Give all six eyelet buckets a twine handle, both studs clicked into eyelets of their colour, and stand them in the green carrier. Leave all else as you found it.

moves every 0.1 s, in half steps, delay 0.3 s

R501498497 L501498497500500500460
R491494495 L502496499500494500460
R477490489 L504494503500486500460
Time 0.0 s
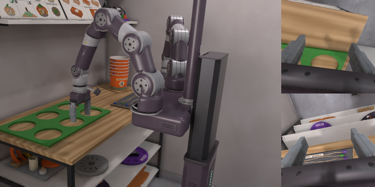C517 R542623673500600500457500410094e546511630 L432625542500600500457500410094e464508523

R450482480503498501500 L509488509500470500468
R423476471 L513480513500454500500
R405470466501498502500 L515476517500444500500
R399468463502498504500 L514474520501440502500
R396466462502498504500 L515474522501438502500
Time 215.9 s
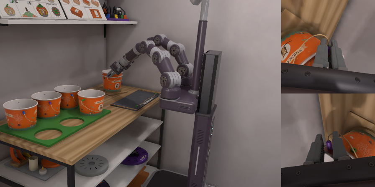C517 R449621805435572526568570477022e536545755 L438624755435572524428431510010e511553688

R538458490e513476496 L503440496e505476491
R525474492e516478492 L502420495e501480497
L500408496
R503498496e498500501 L501410497e506468490
L501422497
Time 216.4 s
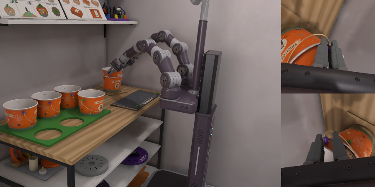C517 R458611804435572526568570477022e544537751 L439616755434572524428431510010e512549687

L503450496
L503476496
hold
hold
hold
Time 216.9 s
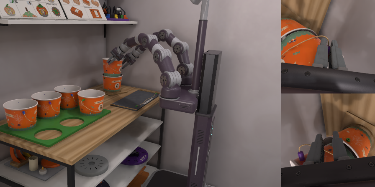C517 R460610804435572526568570477022e545535751 L438595755435572524428431510010e514542684

R513500491491512500500 L501486497
R526504485480524501500 L500472496
R542510477465542502500 L499458485500498500500
R557516472452558502500 L498450470500496500500
R563518469447568502500 L494462434502490499500
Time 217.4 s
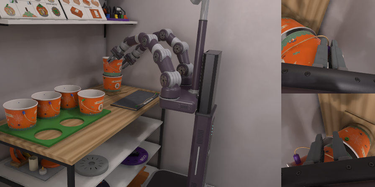C517 R461611803437573526566568469022e545535751 L438593755434572524428431510010e514542684

R565518468446572500500 L490482398500486500500
R564518466448574499500 L486494377500484500500
R565518468448578499500 L486500368499480498500
R565518468454578498500 L486502368499480498500
R566518467456580497500 L485502367497480499500
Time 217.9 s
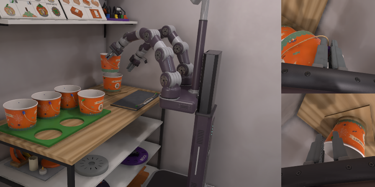C517 R478616795452585522523537410022e550526747 L436585736432571518428431503010e517531671

R568518466460582495500 L485502367498480501500
R570518465462584494500 L487502366500480500500
R568518466466584494500 L487500366499480498500
R570518465468586494500 L486500364499480498500
R570518465471586492500 L486502368498480501500
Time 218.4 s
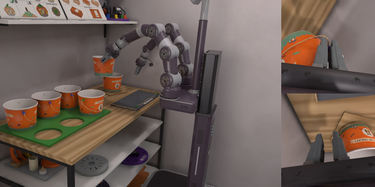C517 R496621787469594516452499412022e555523744 L432585700430571506428431490010e523523654

R572518465472586489500 L486502368498480501500
R574518464477586489500 L486502368499480498500
R579520461479588488500 L487502366499480498500
R584522458482588487500 L487502366498480501500
R586522457485582487500 L488504368498480501500
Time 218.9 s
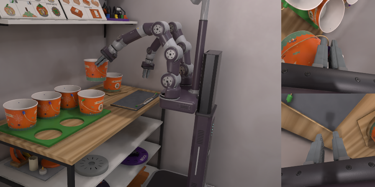C517 R515627778487599509403489477022e559520741 L428586665431572494430432478010e527519642

R572518465488562490500 L489504369498480501500
R550512475494542492500 L488502368498480501500
R527506487497520495500 L486502368499482498500
R508500494499506498500 L486504368499482498500
L486502368498480501500
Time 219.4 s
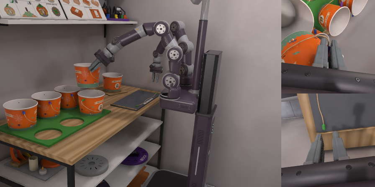C517 R533632769498600501408498538022e564519739 L424587633432572483435431467010e527519636

L489502369498480501500
L490504371498480501500
L490510380498482501500
L492532412498488501500
L496554446498492501500
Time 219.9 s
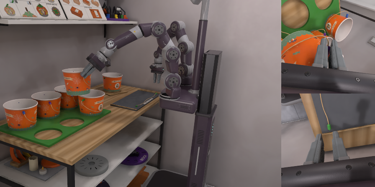C517 R535632768500600501410500544022e564519739 L420588595437572471442432456010e519520626

L499574476
L499584494
L500588500
L502584499
L503564501
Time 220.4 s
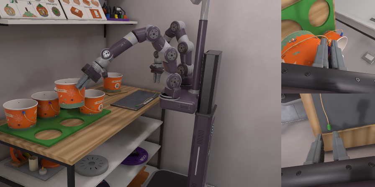C517 R535632768500600501410500544022e564519739 L419605581440572466445431453010e511527620

L503544501
L503520501
L503504501
hold
hold
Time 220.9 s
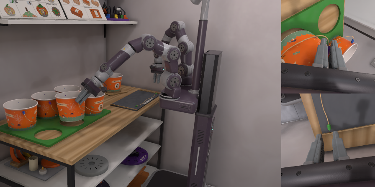C517 R535632768500600501410500544022e564519739 L419620581440572466445432453010e508538619

hold
R503500501 L503498501
R504500503 L504496503
L502496504
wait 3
L501508506498500505500
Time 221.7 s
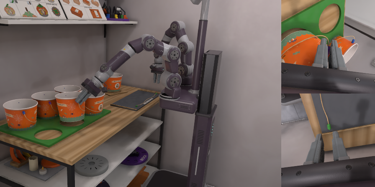C517 R535633768500600501410500544022e564519739 L419620582440572466445432453010e508538620

L502520513496500506500
L504524512
L503522505499500503500
L501520502
L502516499
L506514495
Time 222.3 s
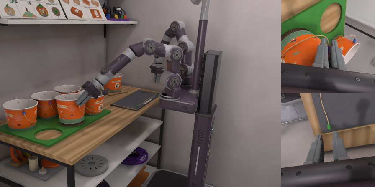C517 R535633768500600501410500544022e564519739 L419624584438570465447429454010e510546621

L509512491
L509510491
L507508492
L504504496
hold
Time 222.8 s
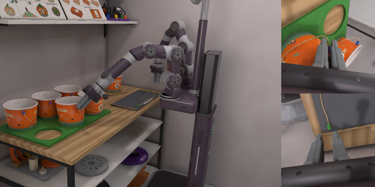C517 R535633768500600501410500544022e564519739 L419629582437570465447429454010e510550621

hold
hold
L503498501500500500512
hold
hold
hold
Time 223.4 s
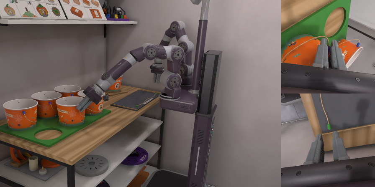C517 R535633768500600501410500544022e564519739 L420630582437570465447429454010e511551620

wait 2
L505494502
L513488503
L526478503
L545464505
L559458515506494499500
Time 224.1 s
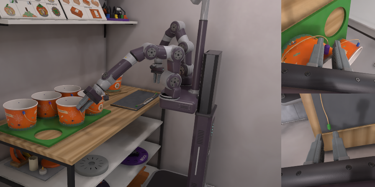C517 R535633768500600501410500544022e564519739 L421629582437570465447429454022e512549621

L566464530520484495500
L568480551538470490500
L567502576556452488500
L566516592564438489500
R501498502 L562520599563430491500
